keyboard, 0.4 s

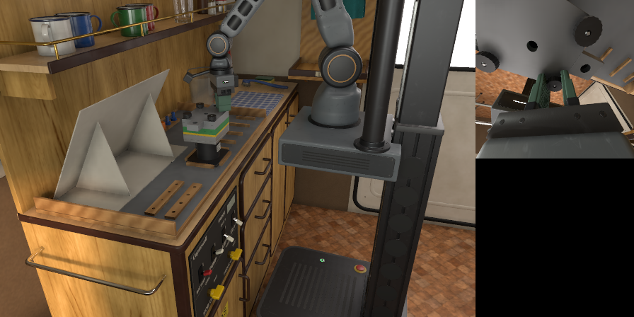R -54 367 1136, 1 100 1, -28 0 96, 24. Base. Camera 1341, -1 44 90, 100 2 0

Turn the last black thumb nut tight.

> a1 e46 x6
